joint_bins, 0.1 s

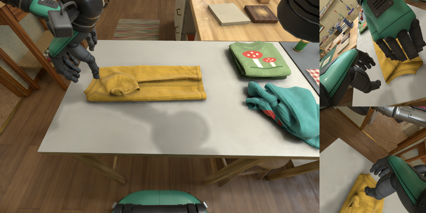R joints 115 0 -100 77 116 -55 -18, 441 199 960, 0 -11 -99, 0 99 -11, 43, tips 15 18 124, 21 75 126, 4 76 125, -12 76 122, -28 78 109. L joints 64 41 -25 78 95 -99 -59, 557 239 966, 2 -14 -99, -9 99 -14, 42, tips 15 -18 124, 21 -76 126, 4 -75 125, -13 -77 121, -27 -78 109. Torso joints 203. Base. Head 0 46. Camera 154 0 1239, 56 0 -83, 0 -100 0

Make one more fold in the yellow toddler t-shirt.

118 123 131 121 119 127 129 113 128 128 128 128 128 128 128 128 128 128 128 128 128 128 128 126 126 125 124 127 128 122 112 128 128 128 128 128 128 128 128 128 128 128 128 128 128 128 129 128 128 128 128 128
